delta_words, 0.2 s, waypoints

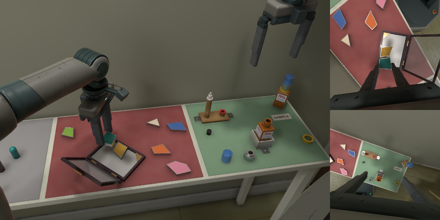R 327 439 705, 0 100 0, 94 0 34, 128. L -177 653 585, 0 100 0, -27 0 -96, 46. Camera 1489, 1 68 73, 100 -2 0

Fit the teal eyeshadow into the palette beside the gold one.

R right 0 tipaway 0 L down 4 near 2 cw 2 close 4
